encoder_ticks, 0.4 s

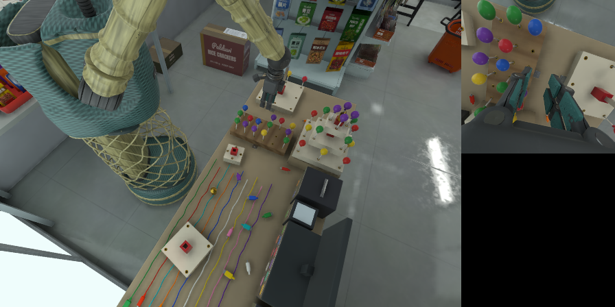R joints 144 6 13 109 -18 -39 53, 703 -151 967, -2 1 -100, 53 85 0, 35. Torso joints 603. Base. Camera 456 -845 1704, 6 51 -86, 100 -9 2
3691,2113,2191,3285,1845,1600,2651,35,603,0,0,2048

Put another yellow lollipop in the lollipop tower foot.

3724,2185,2120,3330,1797,1620,2600,35,603,0,0,2048
